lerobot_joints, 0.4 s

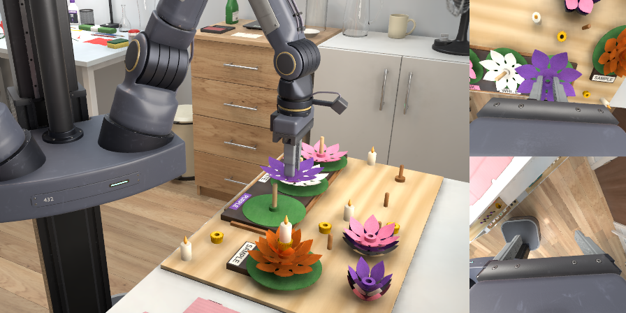R joints 9 8 -10 96 -19 70 -14, 395 -392 283, 0 0 -100, 0 -100 0, 110. L joints 1 18 -33 121 -13 34 14, 330 376 121, 1 0 -100, 58 -82 0, 20. Torso joints 511. Base. Camera 1106 -193 585, -79 44 -42, 49 87 0
{"right_j1.pos": 9.0, "right_j2.pos": 8.4, "right_j3.pos": -10.3, "right_j4.pos": 95.9, "right_j5.pos": -18.6, "right_j6.pos": 70.1, "right_j7.pos": -13.6, "right_grip.pos": 100, "left_j1.pos": 0.6, "left_j2.pos": 18.1, "left_j3.pos": -33.1, "left_j4.pos": 120.7, "left_j5.pos": -13.0, "left_j6.pos": 33.6, "left_j7.pos": 13.9, "left_grip.pos": 18, "t1.pos": 510.8, "forward.pos": 0.0, "left.pos": 0.0, "turn_left.pos": 0.0}

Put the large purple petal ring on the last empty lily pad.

{"right_j1.pos": 9.0, "right_j2.pos": 8.3, "right_j3.pos": -10.3, "right_j4.pos": 95.9, "right_j5.pos": -18.6, "right_j6.pos": 70.1, "right_j7.pos": -13.6, "right_grip.pos": 100, "left_j1.pos": -3.3, "left_j2.pos": 18.7, "left_j3.pos": -33.2, "left_j4.pos": 126.2, "left_j5.pos": -15.6, "left_j6.pos": 29.2, "left_j7.pos": 17.8, "left_grip.pos": 15, "t1.pos": 510.8, "forward.pos": 0.0, "left.pos": 0.0, "turn_left.pos": 0.0}
